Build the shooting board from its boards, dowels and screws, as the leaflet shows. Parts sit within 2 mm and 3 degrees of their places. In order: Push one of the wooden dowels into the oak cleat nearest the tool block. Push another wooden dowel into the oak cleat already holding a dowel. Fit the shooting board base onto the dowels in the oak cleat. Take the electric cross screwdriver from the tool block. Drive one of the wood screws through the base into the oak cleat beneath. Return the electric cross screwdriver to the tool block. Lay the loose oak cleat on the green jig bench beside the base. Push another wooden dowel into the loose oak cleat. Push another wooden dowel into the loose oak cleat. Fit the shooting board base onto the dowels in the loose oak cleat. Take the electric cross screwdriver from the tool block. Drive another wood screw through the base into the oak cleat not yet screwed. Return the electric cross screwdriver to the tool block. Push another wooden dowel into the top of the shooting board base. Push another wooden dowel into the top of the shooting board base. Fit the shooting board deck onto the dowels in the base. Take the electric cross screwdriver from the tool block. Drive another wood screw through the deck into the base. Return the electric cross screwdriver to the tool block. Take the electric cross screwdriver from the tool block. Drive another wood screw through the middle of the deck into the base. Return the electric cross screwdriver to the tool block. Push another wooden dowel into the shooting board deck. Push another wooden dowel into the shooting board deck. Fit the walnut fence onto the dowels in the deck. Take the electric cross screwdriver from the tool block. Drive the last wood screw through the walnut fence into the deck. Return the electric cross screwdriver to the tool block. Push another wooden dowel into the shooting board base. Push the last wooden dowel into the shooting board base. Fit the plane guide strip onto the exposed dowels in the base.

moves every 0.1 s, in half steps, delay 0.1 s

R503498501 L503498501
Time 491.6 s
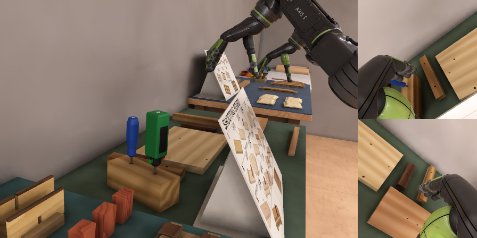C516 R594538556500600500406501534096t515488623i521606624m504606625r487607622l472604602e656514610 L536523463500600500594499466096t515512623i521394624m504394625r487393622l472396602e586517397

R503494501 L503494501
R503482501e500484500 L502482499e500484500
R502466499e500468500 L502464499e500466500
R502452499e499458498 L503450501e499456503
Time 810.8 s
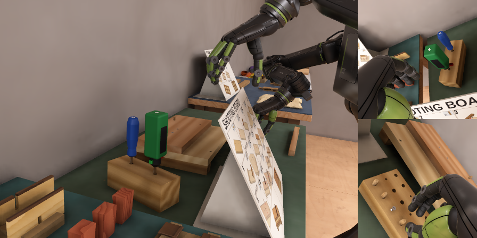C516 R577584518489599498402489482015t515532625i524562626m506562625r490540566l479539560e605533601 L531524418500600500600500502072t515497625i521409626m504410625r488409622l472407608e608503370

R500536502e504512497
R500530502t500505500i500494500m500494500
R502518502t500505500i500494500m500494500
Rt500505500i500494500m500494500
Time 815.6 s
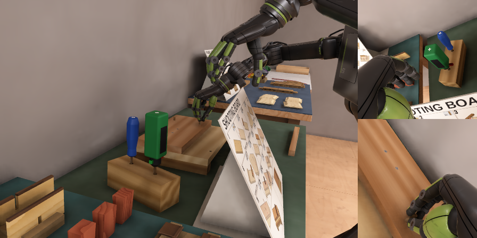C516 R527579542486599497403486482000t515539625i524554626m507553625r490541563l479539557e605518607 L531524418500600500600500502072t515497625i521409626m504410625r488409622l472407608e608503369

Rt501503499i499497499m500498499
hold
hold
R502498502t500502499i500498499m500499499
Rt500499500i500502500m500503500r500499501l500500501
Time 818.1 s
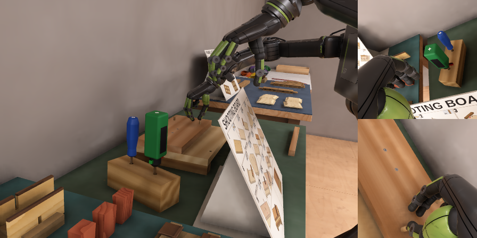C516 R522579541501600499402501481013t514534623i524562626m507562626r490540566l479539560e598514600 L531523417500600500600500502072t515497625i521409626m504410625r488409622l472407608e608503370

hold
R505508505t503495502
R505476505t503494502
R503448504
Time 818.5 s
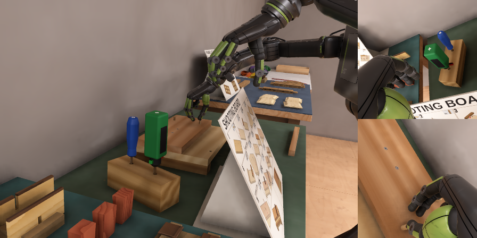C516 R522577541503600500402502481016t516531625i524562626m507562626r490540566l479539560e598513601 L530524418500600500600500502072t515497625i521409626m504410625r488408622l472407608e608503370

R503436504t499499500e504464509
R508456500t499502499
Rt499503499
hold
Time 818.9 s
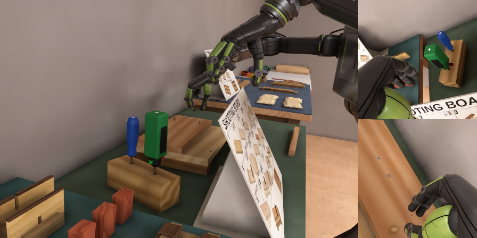C516 R523569541501600500402501481016t516531625i524562626m507562626r490540566l479539560e598508602 L531524417500600500600500502072t515497625i521409626m504410625r488409622l472407608e608503369

Rt499501500
hold
hold
B504503500
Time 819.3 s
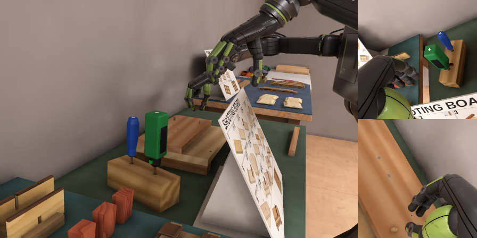C516 R522569542502600500402502481015t515532625i524562626m507562626r490540566l479539560e598508602 L530524418500600500600500502072t515497625i521409626m504410625r488409622l472407608e608503370

B513509500
B522516500
R493502495500500498500 B525519501
B519515501
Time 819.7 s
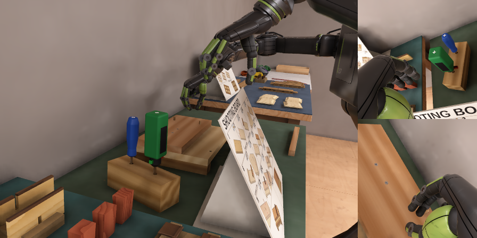C516 R516568539501600500402501481015t515532625i524562626m507562626r490540566l479539560e593508599 L525523415499600500600501502072t515497625i521409626m504410625r488409622l472407608e603503367

R500498498
hold
hold
hold
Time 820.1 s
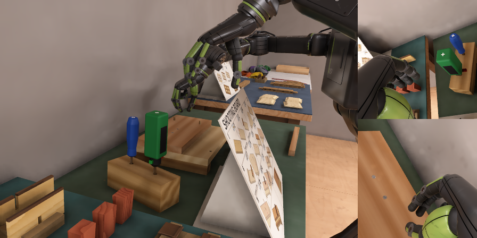C516 R511569536502600500402502481015t515532625i524562626m507562626r490540566l479539560e587508597 L520524412500600500600500502072t515497625i521409626m504410625r488408622l472407608e598503364

hold
hold
hold
hold
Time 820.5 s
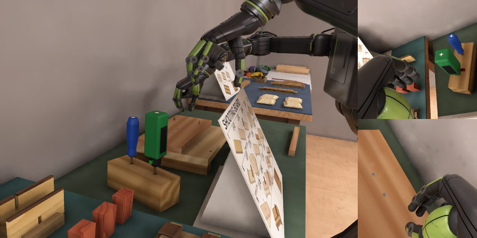C516 R511569536502600500402502481015t515532625i524562626m507562626r490540566l479539560e587508596 L519524412500600500600500502072t515497625i521409626m504410625r488408622l472407608e597503364

hold
hold
R505480503500498500500t500491500i500508500m500509500 L502498502
R504468511500492500500t500479500i500520500m500521500
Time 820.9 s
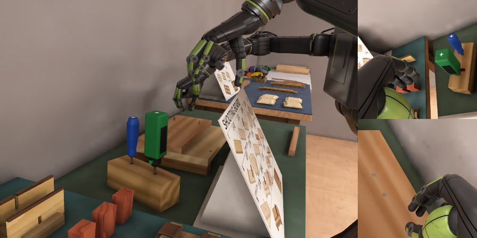C516 R512568536502600500402502481019t515530625i524564626m507564626r490540566l479539560e588507597 L520524412500600500600500502072t515497625i521409626m504410625r488408622l472407608e598503364

R519476545500470500500t500478500i500521500m500521500
R534494581500448500500
R541510598498440500500
R541518594498440500500
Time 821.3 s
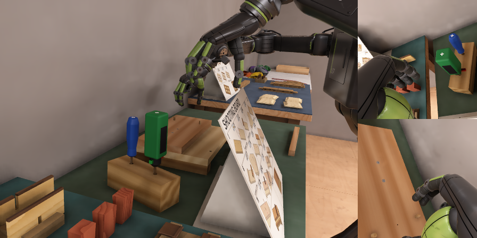C516 R516565547502600501410502456060t515509625i524584626m507584626r490540566l479539560e595506604 L520524412500600500600500502072t515497625i521409626m504410625r488409622l472407608e598503364

R537532589498440500500
R534546583500442502500
R536562583500444502500
R535568577500448500500
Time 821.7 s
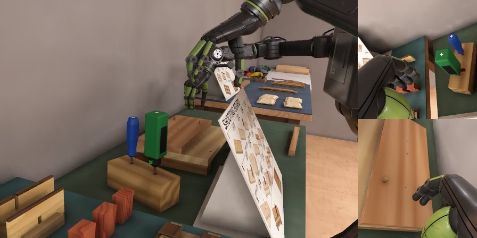C516 R523573566500600500437500423062t515508625i524585626m507585626r490540566l479539560e606513612 L520524412500600500600500502072t515497625i521409626m504410625r488409622l472407608e598503364

R532566569500452500500
R526558560500458502500e492526489
R518550539500472502500
R509538517502488500500
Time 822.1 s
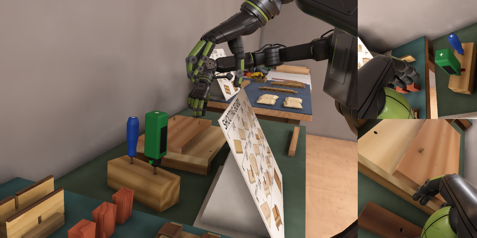C516 R529588581499600499466499406062t515508625i524585626m507585626r490540566l479539560e607522611 L520524412500600500600500502072t515497625i521409626m504410625r488409622l472407608e598503364

R505522503
hold
hold
hold
R497514505
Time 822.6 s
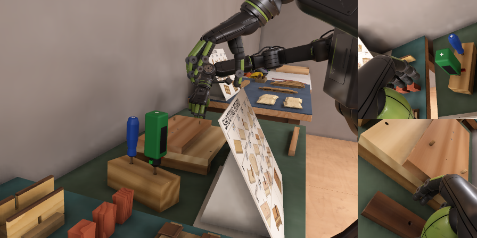C516 R530591581500600500467500406062t515508625i524585626m507585626r490540566l479539560e606523610 L520524412500600500600500502072t515497625i521409626m504410625r488409622l472407608e598503364

R493532507t500505500i500496500m500495500
R494540503
R498534500t500505500i500496500m500494500
R502518500t500504500i500495500m500494500
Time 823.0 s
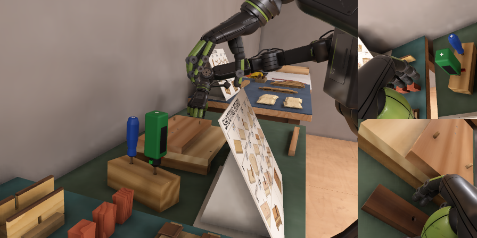C516 R528597582500600500467500406055t515511625i524582626m507581626r490540566l479539560e604526608 L520524412500600500600500502072t515497625i521409626m504410625r488409622l472407608e598503364

Rt500504500i500495500m500494500
R502498502t500504500i500494500m500494500
R502498502t500504500i500494500m500494500
Rt500504500i500493500m500494500
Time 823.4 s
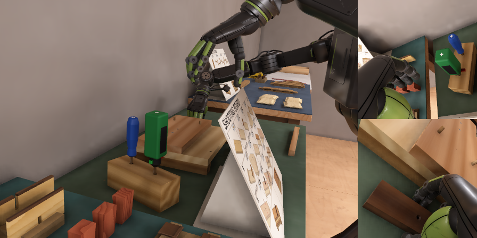C516 R528600582500600500467500406044t515516625i524576626m507574626r490540566l479539560e604527607 L520524412500600500600500502072t515497625i521409626m504410625r488409622l472407608e598503364

Rt500504500i500493500m500499500
Rt500500499i500493500m500500499
Rt500507499i499496499m499495498
Rt501519496i498492497m499490496r500500498l500500498
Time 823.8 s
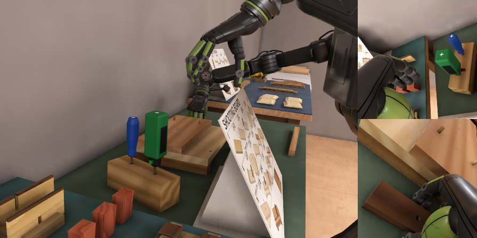C516 R528600582500600500467500406038t515518625i524570626m507571626r490540566l479539560e604527607 L520524412500600500600500502072t515497625i521409626m504410625r488409622l472407608e598503364

Rt503530493i498488496m499486496r500500497
Rt503531491i498486496m500486495l501500497
Rr500500497
Rm500486495r500500497l501501497
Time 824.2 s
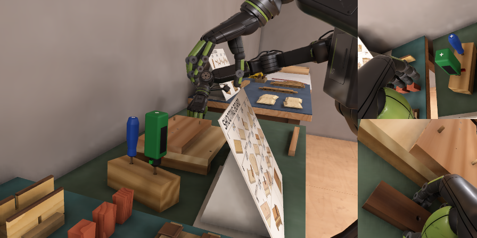C516 R528600582500600500467500406034t515520624i523569625m506569625r490540563l479539557e604527607 L520524412500600500600500502072t515497625i521409626m504410625r488409622l472407608e598503364

Ri499485496
Rm499485495r499500497l500500498
R502498498t502529492l500500498
Rr500501497l500500498
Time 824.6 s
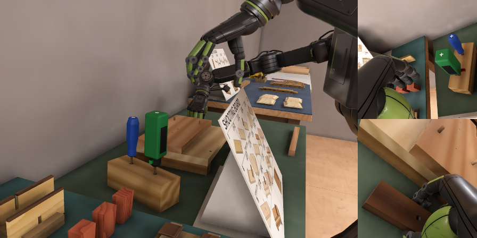C516 R528600582500600500467500406034t515520624i524569626m506569625r490540559l479540554e604527607 L520524412500600500600500502072t515497625i521409626m504410625r488409622l472407608e598503364

hold
Rr500501498l500501498
hold
R502482500
R502454500r500502499l500501499
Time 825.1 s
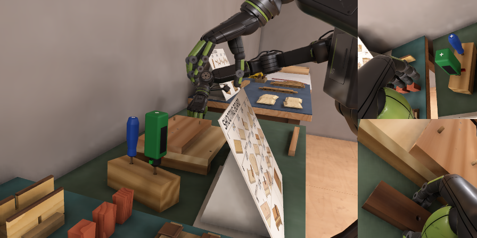C516 R528599581500600500467500406034t515520624i524569626m506569625r490541556l478541551e604527607 L520524412500600500600500502072t515497625i521409626m504410625r488408622l472407608e598503364

R502448502
R502470502
hold
R502498500
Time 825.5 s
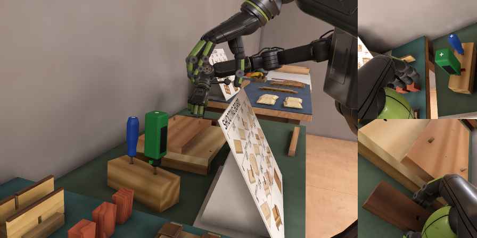C516 R528592582500600500467500406034t515520624i524569626m506569625r490543556l478542551e605524609 L520524412500600500600500502072t515497625i521409626m504410625r488408622l472407608e598503364

hold
hold
R505478493e499486504
R507456484e506474511
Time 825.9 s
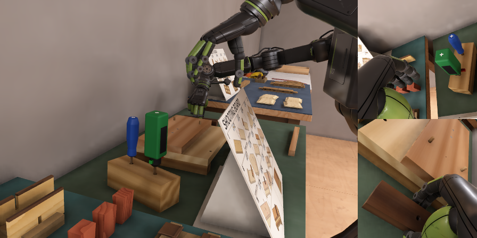C516 R528592581500600500467500406034t515520624i524569626m506569625r490543556l478542551e605524609 L520524412500600500600500502072t515497625i521409626m504410625r488408622l472407608e598503364

R511432463e513470516
R517418440e513468516
R503420420498502502500e493468503
R483434412e471470487
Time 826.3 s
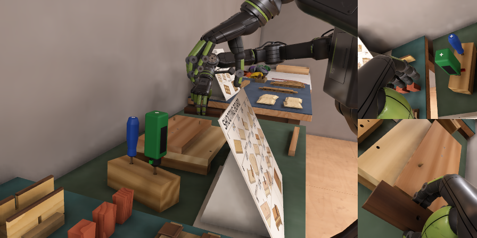C516 R530576569499600500467500406034t515520624i524569626m506569625r490543556l478542551e607516612 L520524412500600500600500502072t515497625i521409626m504410625r488409622l472407608e598503364

R463452403
R449468406500502500500
R440494422
R440518444500502502500
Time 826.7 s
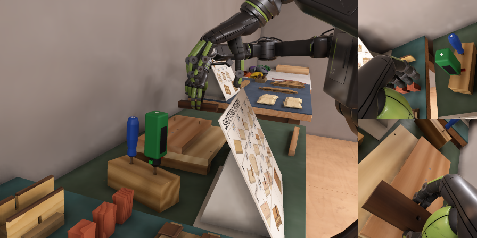C516 R522569552499600500466500406034t515520624i524569626m506569625r490543556l478542551e598514606 L520524412500600500600500502072t515497625i521409626m504410625r488408622l472407608e598503364

R461530467
R483528487
R496516499
hold
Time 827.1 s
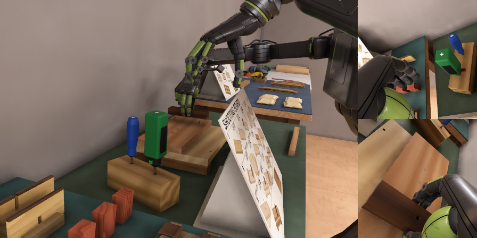C516 R514575545499600500465500406034t515520624i524569626m506569625r490543556l478542551e589517597 L520524412500600500600500502072t515497625i521409626m504410625r488408622l472407608e598503364

hold
hold
hold
hold
